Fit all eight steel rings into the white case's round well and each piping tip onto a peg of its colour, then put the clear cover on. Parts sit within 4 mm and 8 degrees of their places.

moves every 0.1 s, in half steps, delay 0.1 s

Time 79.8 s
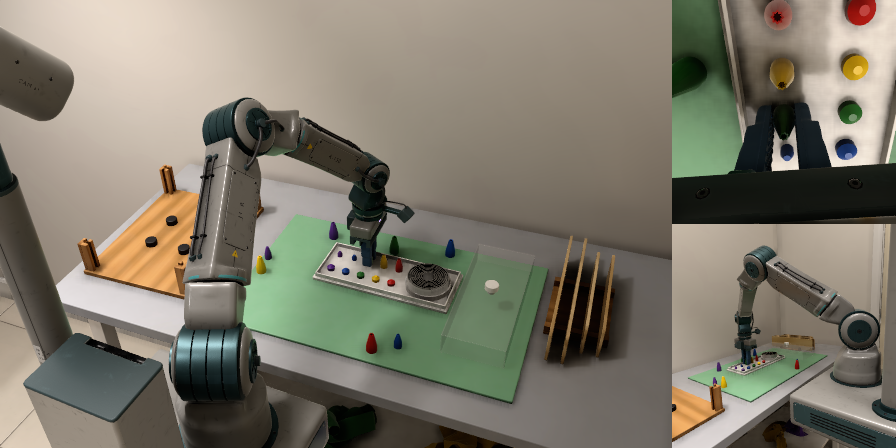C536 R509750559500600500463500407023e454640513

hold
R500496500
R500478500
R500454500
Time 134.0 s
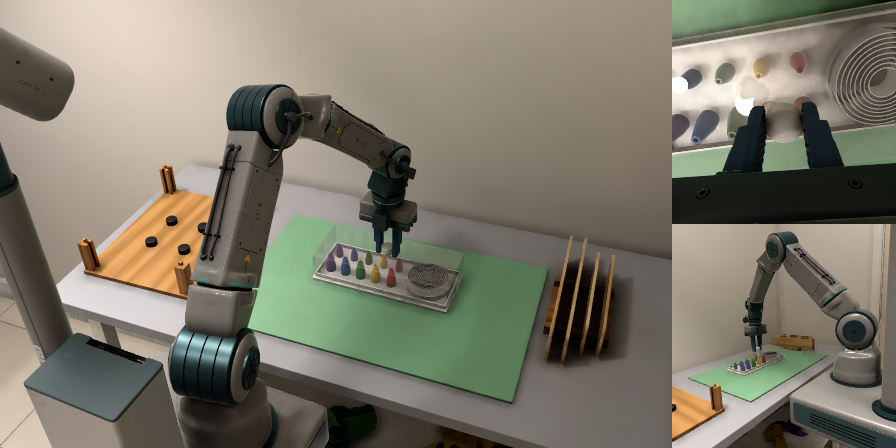C536 R519735548500600500589500454027e468625497

R502512499
R500510500
R500506500
hold
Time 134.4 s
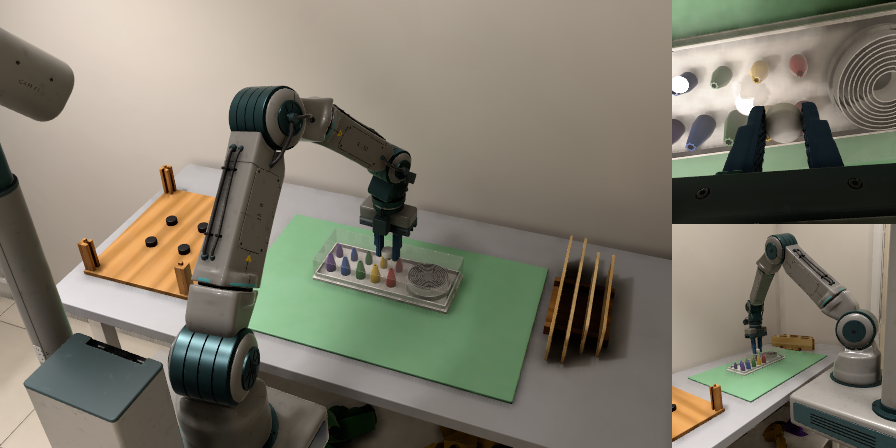C536 R519738548500600500589500454027e468626498

R500500500
hold
hold
R500502500500500500511
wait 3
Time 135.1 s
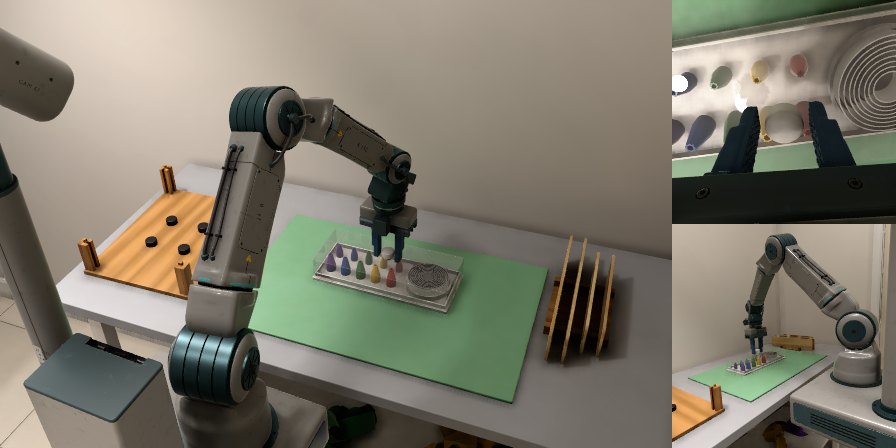C536 R519738548500600500589500454038e468627498

R500486500
R500462500
R499430498502500499540
R499404496500500500540
